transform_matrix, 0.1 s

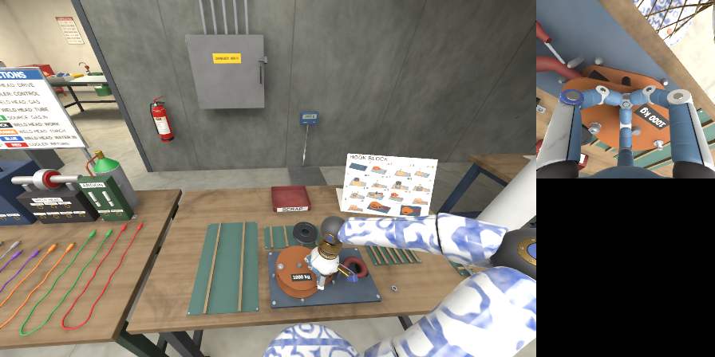R 366 -29 69, 1 0 -100, -25 97 0, 12, tips 0 -13 132, 12 7 132, -13 7 132. Base. Camera 27 151 745, 80 0 -60, -1 -100 0
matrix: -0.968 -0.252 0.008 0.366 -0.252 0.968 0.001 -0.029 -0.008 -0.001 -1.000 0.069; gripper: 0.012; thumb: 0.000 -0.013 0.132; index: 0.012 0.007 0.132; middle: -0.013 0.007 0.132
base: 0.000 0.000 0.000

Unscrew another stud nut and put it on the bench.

matrix: -0.711 -0.704 0.009 0.366 -0.704 0.711 -0.003 -0.030 -0.004 -0.008 -1.000 0.070; gripper: 0.000; thumb: 0.000 -0.010 0.128; index: 0.004 0.001 0.125; middle: -0.006 0.003 0.127
